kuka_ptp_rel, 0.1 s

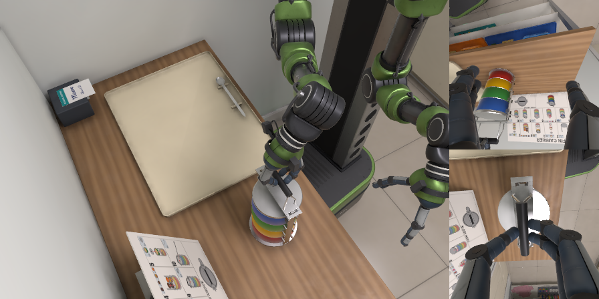R joints -53 47 72 -34 -95 -129, 522 267 277, 0 0 -100, -99 14 0, 11, tips 0 -16 145, 12 14 146, -12 12 146. L joints 58 -8 137 16 -85 -161, 343 477 203, 38 -19 -91, 45 89 0, 126, tips 0 75 145, 12 -74 147, -12 -74 147. Torso joints 658. Base. Camera 879 571 1139, -30 -44 -85, -79 62 -4

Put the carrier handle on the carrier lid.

R: PTP_REL {A1 0.00, A2 -0.38, A3 -0.03, A4 0.02, A5 0.33, A6 0.23}
R: GRIP(0.0)
